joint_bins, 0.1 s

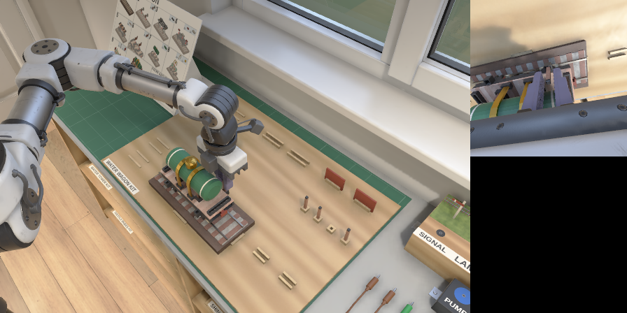R joints -48 90 93 125 -88 -87 113, 619 -95 119, 0 0 -100, -17 -99 0, 16. Torso joints 643. Base. Camera 236 -476 817, 49 44 -75, 62 -78 -5

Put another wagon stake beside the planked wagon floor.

132 130 124 124 124 125 127 46 128 128 128 128
